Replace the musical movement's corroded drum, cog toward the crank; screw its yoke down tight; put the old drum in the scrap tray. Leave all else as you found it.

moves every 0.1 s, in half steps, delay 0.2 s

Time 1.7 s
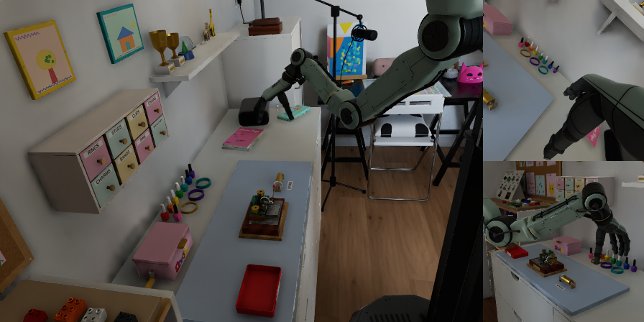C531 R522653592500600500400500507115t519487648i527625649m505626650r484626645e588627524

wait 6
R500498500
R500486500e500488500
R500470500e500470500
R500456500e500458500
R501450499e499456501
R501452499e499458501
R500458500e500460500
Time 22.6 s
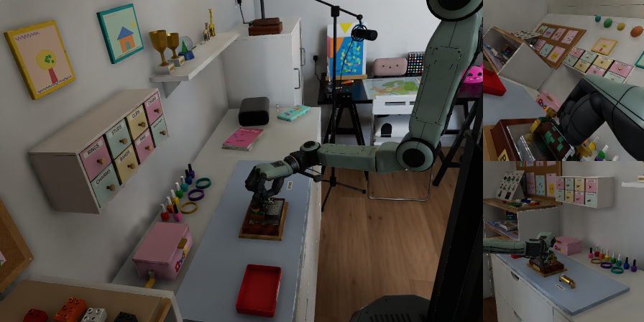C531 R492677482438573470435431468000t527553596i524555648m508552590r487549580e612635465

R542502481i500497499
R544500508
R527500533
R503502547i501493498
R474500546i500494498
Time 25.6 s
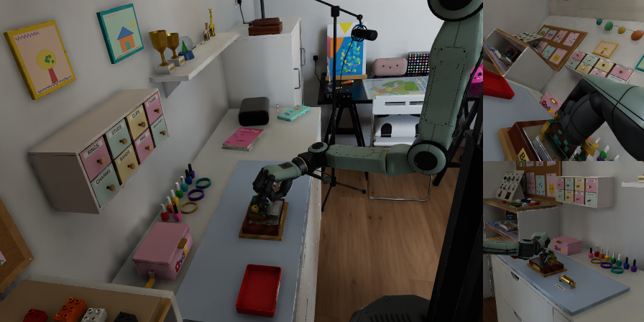C531 R499677480438573470435431468000t527553596i523560650m508552590r487549580e617635461

R484506499i500499499
R494504497
hold
R497502494
R488502478
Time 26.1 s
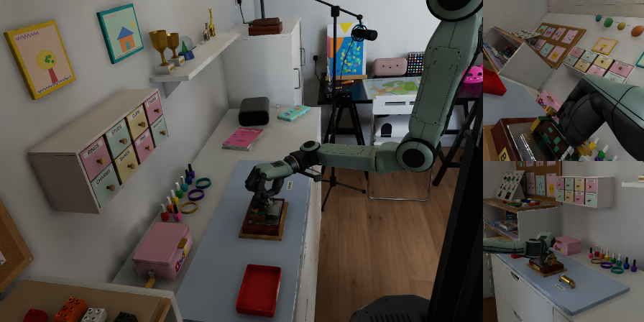C531 R493677483439573470434432468000t527552597i524555648m508552590r487549580e612635465

R481502461
R502504450i500501500
R528506452i499500500
R544506478i500498499
R547506511
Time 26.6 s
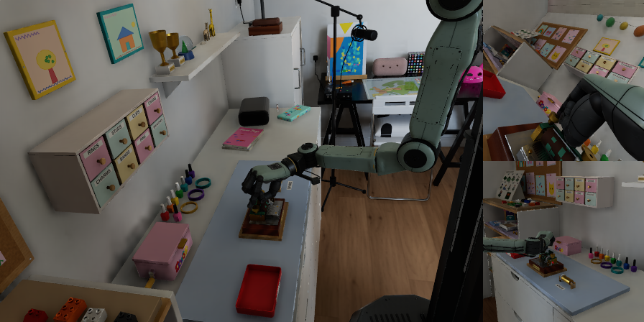C531 R491677478439573470434432468000t527552597i523559649m508552590r487549580e614635463

R526506537i500497499
R498504547
R470504535
R454506518
R466508504i500501500
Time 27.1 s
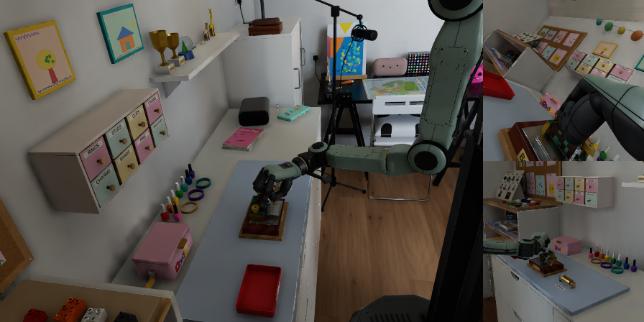C531 R500677480438573470435431468000t527553596i523557649m508552590r487549580e617635461

hold
hold
Ri499502501
R500500494
R489500479
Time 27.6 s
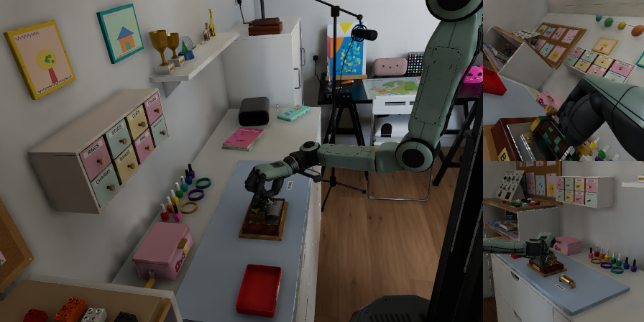C531 R493678483439573470434432468000t527552597i523556648m508552590r487549580e612635465

R481500464
R501500457
R527502459
R542500484
R543498509i500497499
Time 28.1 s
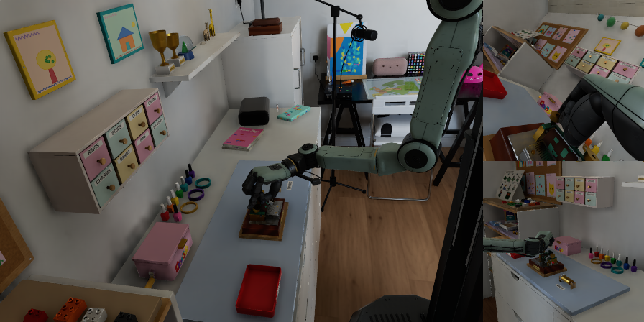C531 R492678477439573470434432468000t527553596i523560650m508552590r487549580e614635463

R529492519
R513488515
R504484520
R501480531
R508490556
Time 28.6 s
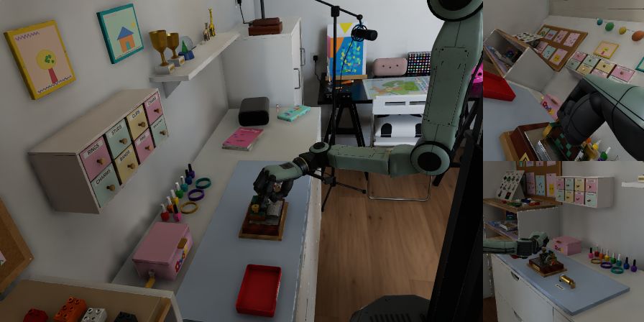C531 R500676477439573470434432468000t527553596i523557649m508552590r487549580e620635459

R515504576
R516510583
R513514580
R507520561
R496522540
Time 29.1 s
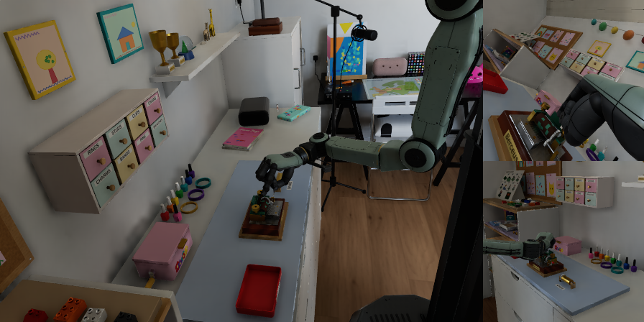C531 R503675494438573470435431468000t527553596i523557649m508552590r487549580e614635465

R477514525
R461508513
R458506486
R469506463
R499506450
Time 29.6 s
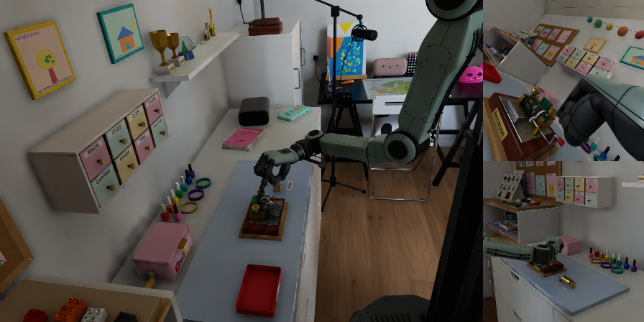C531 R500678505438573469435431468000t527553596i523557649m508552590r487549580e607633474

R528504455
R544502478
R546502509
R526504537i501494498
R498504547i501494498
